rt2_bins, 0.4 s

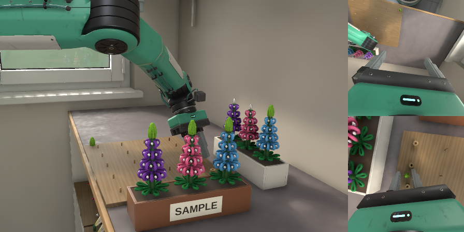R 719 -251 34, 16 -48 -86, -95 -32 0, 30. L 626 62 431, 0 0 -100, 0 100 0, 110. Base. Camera 315 -996 358, 38 89 -25, 92 -39 2

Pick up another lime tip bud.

0 128 128 134 128 128 128 255 128 128 128 128 128 128 0 128 128 128
